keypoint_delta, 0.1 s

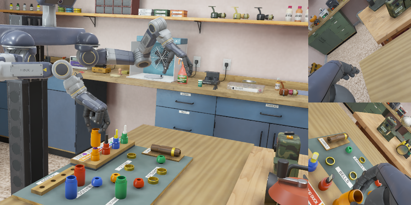R -187 361 1142, 1 100 0, 100 -1 -7, 21, tips 15 28 124, 24 63 125, 7 64 125, -10 43 56, -22 42 51. L 116 195 1551, -1 100 0, -95 -1 32, 96, tips 15 12 123, 21 -106 124, 4 -106 125, -13 -107 122, -28 -104 102. Base. Camera 511, 1 22 98, 100 -6 0

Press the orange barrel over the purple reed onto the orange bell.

R499505500516499498485499500t503519495i498489497m500493497r500500500l500500500 L500500500 B500500500
